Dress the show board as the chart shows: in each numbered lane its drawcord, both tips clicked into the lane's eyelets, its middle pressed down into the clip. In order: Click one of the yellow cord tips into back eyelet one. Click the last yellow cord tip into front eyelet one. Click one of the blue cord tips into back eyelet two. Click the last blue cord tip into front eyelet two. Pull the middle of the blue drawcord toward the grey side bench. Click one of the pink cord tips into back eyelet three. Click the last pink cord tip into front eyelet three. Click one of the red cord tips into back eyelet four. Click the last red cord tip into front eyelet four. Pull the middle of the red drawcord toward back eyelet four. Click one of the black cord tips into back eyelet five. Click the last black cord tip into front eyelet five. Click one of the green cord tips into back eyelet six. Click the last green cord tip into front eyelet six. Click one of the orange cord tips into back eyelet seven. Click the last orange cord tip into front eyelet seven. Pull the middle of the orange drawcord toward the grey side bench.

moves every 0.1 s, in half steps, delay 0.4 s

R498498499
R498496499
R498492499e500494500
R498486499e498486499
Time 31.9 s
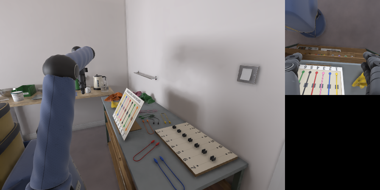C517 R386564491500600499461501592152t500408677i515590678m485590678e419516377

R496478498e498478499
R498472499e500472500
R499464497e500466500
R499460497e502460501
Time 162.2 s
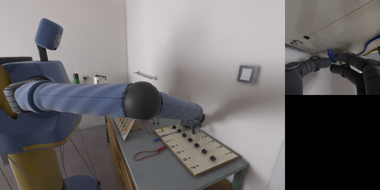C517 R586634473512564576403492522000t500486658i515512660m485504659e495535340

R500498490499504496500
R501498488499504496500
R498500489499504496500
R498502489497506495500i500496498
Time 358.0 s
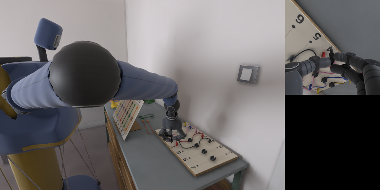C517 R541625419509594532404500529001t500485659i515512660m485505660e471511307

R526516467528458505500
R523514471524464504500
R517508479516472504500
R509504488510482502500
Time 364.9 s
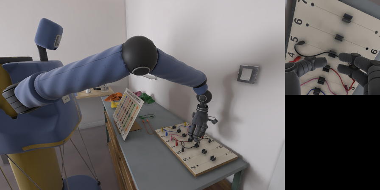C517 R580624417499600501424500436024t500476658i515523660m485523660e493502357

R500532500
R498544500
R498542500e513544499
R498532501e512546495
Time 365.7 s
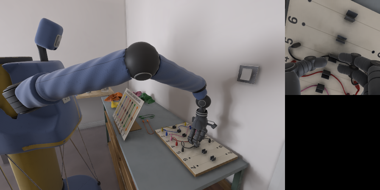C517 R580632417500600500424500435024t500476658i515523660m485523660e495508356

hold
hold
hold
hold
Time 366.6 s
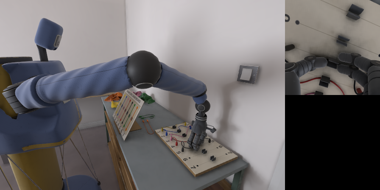C517 R580638417500600500424500436024t500476658i515523660m485523660e496513355

R479436528500512500500i500501501m500501501
R469454544500518502500
R459472558500524502500
R450488572498530500500
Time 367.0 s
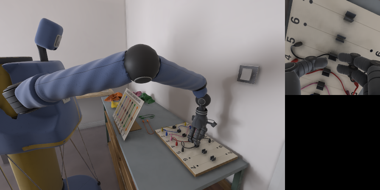C517 R580627417500600500423501436021t500478658i515521660m485521659e494507354

R441494583500534500500e508498529
R435494593500538500500e504478544
R428492602500542502500e507484549
R425492608500546502500e511502548
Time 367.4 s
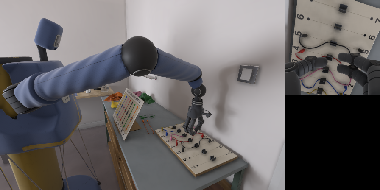C517 R574617426500600500416500446022t500477659i515522660m485522660e493503355

R427496608502546500500e507490555
R427496608502546500500e506486561
R425492608502544500500e510500560
R423494607502544500500e511504566
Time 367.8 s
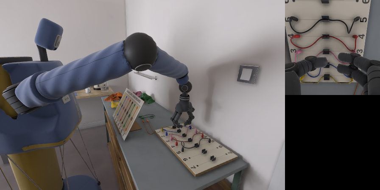C517 R561616444501600499404500471022t500477659i515522660m485522660e494499363

R426496606500546500500e503488575
R427494606500546500500e502490577
R425494608501546502500
R425496608501546502500e504508577
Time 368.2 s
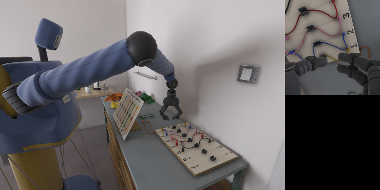C517 R546616467501600500400501505022t500477659i515522660m485522660e495497374

R426496606502544500500e494490587
R425494608500544500500e493494589
R426494606500544500500e499514584
R429496598502542500500e497518580
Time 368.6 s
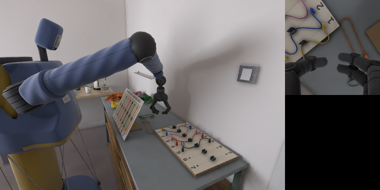C517 R530615489500600500407501537022t500477659i515522660m485522660e496496390

R437498592502538500500e483492580
R447502578502534500500e482492574
R453510567500528500500
R463530551500522500500
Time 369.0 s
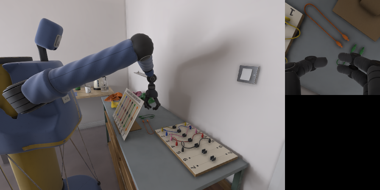C517 R514615511500600499424501565022t500477659i515522660m485522660e494495409

R472544539502516500500
R485544521
R492534508502504500500
R496518501
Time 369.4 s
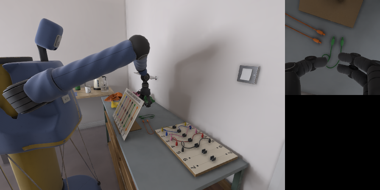C517 R503616528500600499443501582022t500477659i515522660m485522660e491494424

hold
hold
hold
R500498502
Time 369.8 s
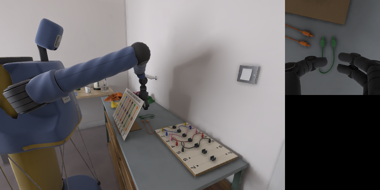C517 R499625533500600500450500586022t500477659i515522660m485522660e493502430

R500500502
R498512501498496500500
R495526503499494498500
R493546504500492498500e505526512
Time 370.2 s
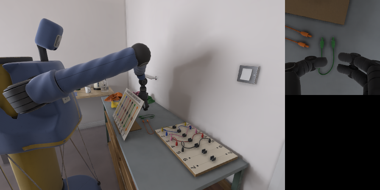C517 R499625533500600500450500587022t500477659i515522660m485522660e493503429

R491556502500490500500e507534512
R494556501500490500500e507536512
R496548501e506532510
R496536501
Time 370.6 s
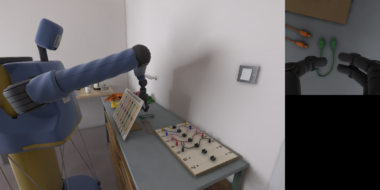C517 R499630533500600500448500585022t500477659i515522660m485522660e493504431

R492526498
R489514493
R484504490
R482500488
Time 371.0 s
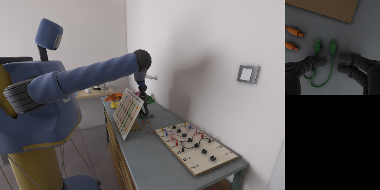C517 R498641534500600500443500582022t500477659i515522660m485522660e494510433

R482500490
R487500493
hold
hold
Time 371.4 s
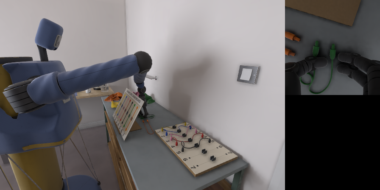C517 R496644532500600500443500582022t500477659i515521660m485522660e495512432

hold
hold
hold
Rt500505500i500495500m500495500
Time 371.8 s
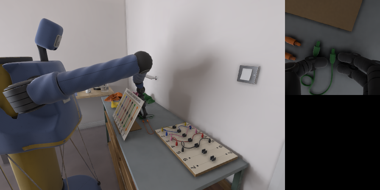C517 R494644531500600500443500582022t500477659i515521660m485522660e496512431

hold
Ri500495500m500495500
R498500501t500503500i500495500m500495500
Rt500503500i500495500m500495500
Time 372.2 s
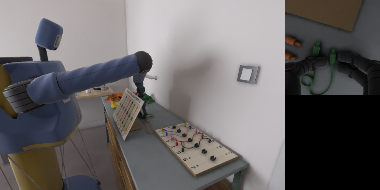C517 R494644531500600500443500582021t500477659i515521660m485521660e496512431

Rt500503500i500495500m500495500
Rt500499500i500499500m500495500
Ri500501500m500495500
Rm500495500
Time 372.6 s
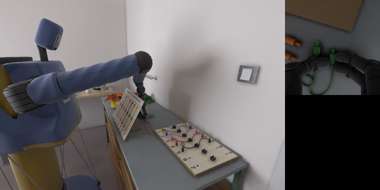C517 R494644531500600500443500582009t500483658i515515660m485515660e496512431

Rm500495500
Rm500496500
Rt500501500m500499500
Rt500503500i500499500
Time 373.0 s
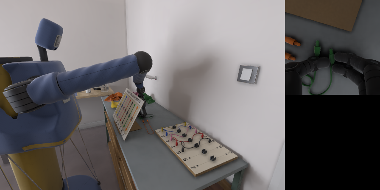C517 R494644531500600500443500582006t500483658i515513660m485509660e495512431

Rt500503499m500500499
R498496501t500503499i500498499
R498488501
R498480501i500498500m500499500
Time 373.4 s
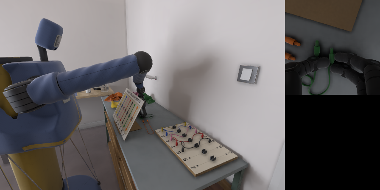C517 R494644531500600500443500582004t500483658i515514659m485505660e496512431

R498474500t500501500
R498470500
R498462500
R498460501t500502499e493472496
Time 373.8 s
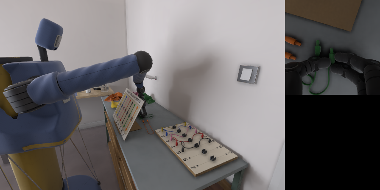C517 R494642531500600500443500582002t500485658i515513659m485506659e495512431

R498464501e492474498
R498474501e496488499
Ri500498499m500499500
hold
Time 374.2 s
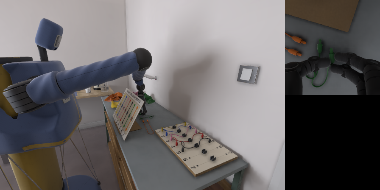C517 R494636531500600500443500582002t500484658i515513660m485505659e495508430

hold
hold
hold
hold
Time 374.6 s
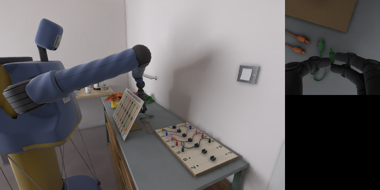C517 R494632531500600500443500582002t500485658i515513660m485505660e494504429

hold
R498500500
hold
hold
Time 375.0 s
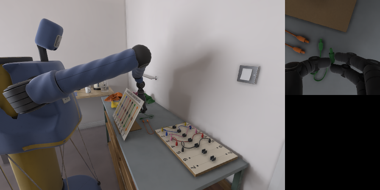C517 R494632531500600500443500582001t500485658i515513660m485505660e494504429

hold
hold
hold
hold
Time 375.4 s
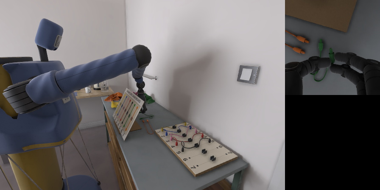C517 R494632531500600500443500582001t500485658i515513660m485505659e494505429

hold
hold
hold
hold
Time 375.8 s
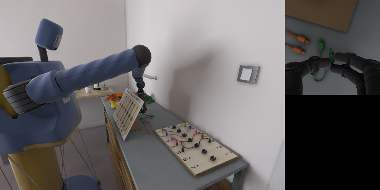C517 R494632531500600500443500582001t500485658i515513660m485505659e494505429

hold
hold
hold
hold
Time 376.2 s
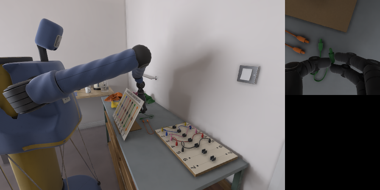C517 R494632531500600500443500582001t500485658i515513660m485505659e494505429

R504474501500492500500
R508446502500484498500
R515416506503480497500
R519402507502478499500e478436489
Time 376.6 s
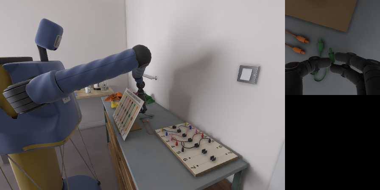C517 R494632531500600500443500582001t500485658i515513660m485505659e494505429

R527384508503476497500e471426491
R530376511501474496500e467424492
R534372512501474496500e464426496
R536372513501472496500e461426499
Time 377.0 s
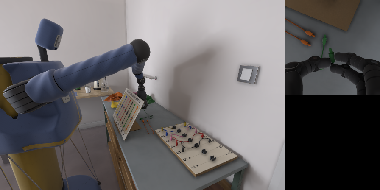C517 R497620531502600502434500575001t500485658i515513660m485505659e492498427

R534372514501470494500t500502500m500499500e459430500
R532372514501470494500i500498500e454430503
R530374511501468494500e452432505
R527372508501466494500t500502499i500497499m500499500e449432506
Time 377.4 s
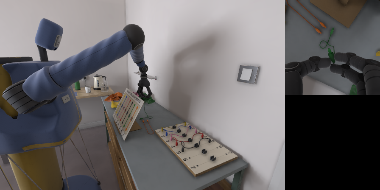C517 R504594533504600503421501562001t500485658i515512660m485505659e485481425

R519374507501466494500e447436508
R512372503499466494500
R503374495499464494500i500497499
R502374484500464492500m500499500
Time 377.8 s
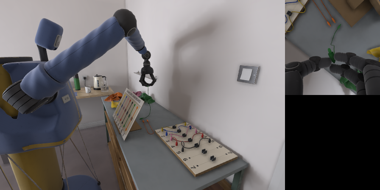C517 R511568536506600506409503541000t500486658i515512660m485504659e475466424

R501384469500464492500
R500398459497462493500e444442474
R500420449496460493500
R502442441496460493500
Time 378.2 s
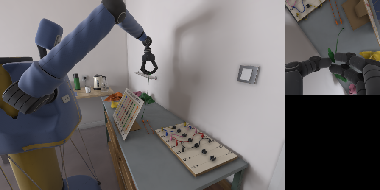C517 R514541535509599509402507517000t500486658i515512660m485503659e463451424

R502470431495460495500
R501490418493460494500
R499498409493460494500
R499498399493460496500e478478419
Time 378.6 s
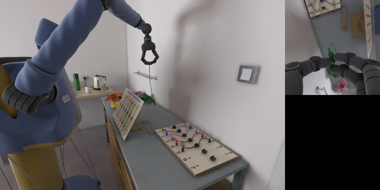C517 R515522526512599510402513488000t500486659i515512660m485502659e451439418

R500496389491460496500e471476415
R498496380491460494500e468480410
R498498378491460494500e466484408
R499498376491460496500e480496405
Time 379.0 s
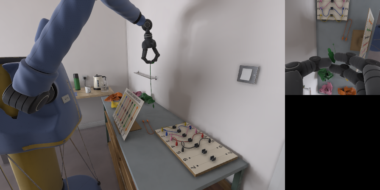C517 R516520508513599510410516459000t500486659i515512660m485502659e447433402

R498498378490460498500e490506403
R498498378490460498500e501520400
R498498378488460497500e490516405
R498498378488462497500e472506417
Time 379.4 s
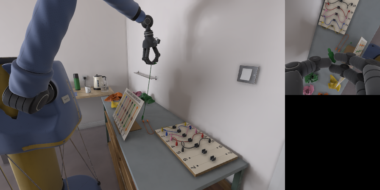C517 R516520482514599508427516434000t500486659i515512660m485502659e440428382

R496496380488462497500e468506418
R496496380488464497500e480520413
R496498378488466497500
R498498378488466497500
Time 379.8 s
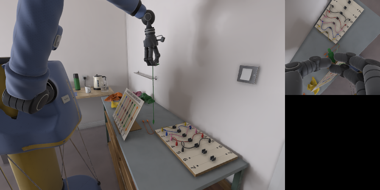C517 R517520455514599507450513414000t500486659i515512660m485502659e438431360

R496496378488466499500
R496496380490468500500e455506440
R496498388490468500500e455506446
R496498396490470500500e460508453
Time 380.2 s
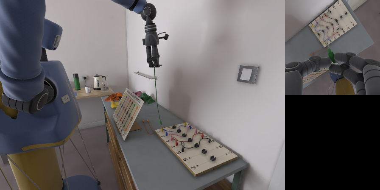C517 R516520429515599505475508404000t500486659i515512660m485502659e431434341

R498496407490472500500e466508463
R497498417490474500500e471506468
R496514429490474500500e486518462
R498536440492476500500e513542447
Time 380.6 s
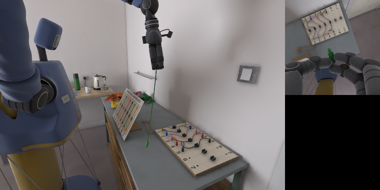C517 R516520404515599502499503400000t500486659i515512660m485502659e421435327

R498560448493478502500e523550446
R498572458493478502500e519544455
R496564472495480503500e513532470
R496546483495482503500
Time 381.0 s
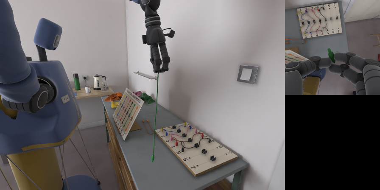C517 R516522387515599500519497402000t500486659i515512660m485502659e415438319

R496522493
R496506499500496500500
hold
hold
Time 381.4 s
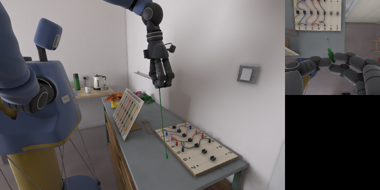C517 R516536378513599499534495406000t500486659i515512660m485502659e418446309

hold
hold
hold
hold
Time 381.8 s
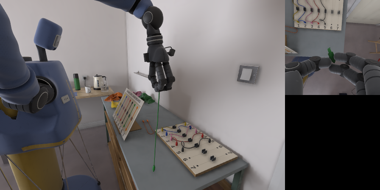C517 R516538377513599499537494407000t500486659i515512660m485502659e419448308

hold
hold
hold
hold
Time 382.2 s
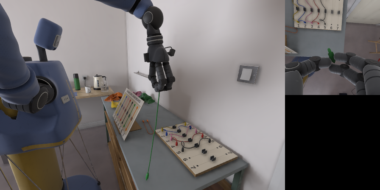C517 R516538377513599499537494407000t500486659i515512660m485502659e419448308

hold
hold
hold
hold
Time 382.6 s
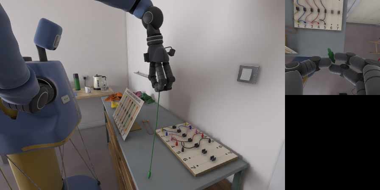C517 R516538377513599499537494407000t500486659i515512660m485502659e419448308

hold
hold
hold
hold
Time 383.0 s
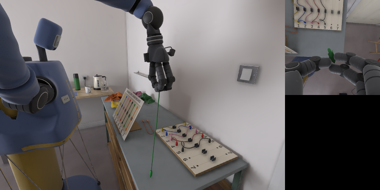C517 R516538377513599499537494407000t500486659i515512660m485502659e419448308

hold
hold
hold
hold
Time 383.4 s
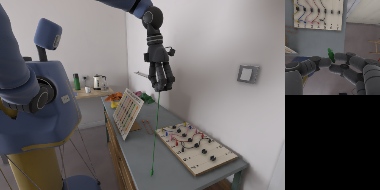C517 R516538377513599499537494407000t500486659i515512660m485502659e419448308

hold
hold
hold
hold
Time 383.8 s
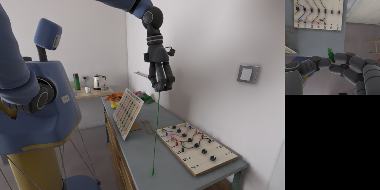C517 R516538377513599499537494407000t500486659i515512660m485502659e419448308

hold
hold
hold
hold
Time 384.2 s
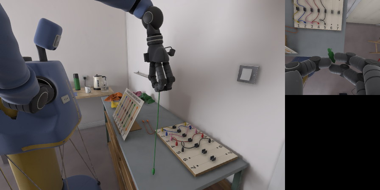C517 R516538377513599499537494407000t500486659i515512660m485502659e419448308

hold
hold
hold
hold
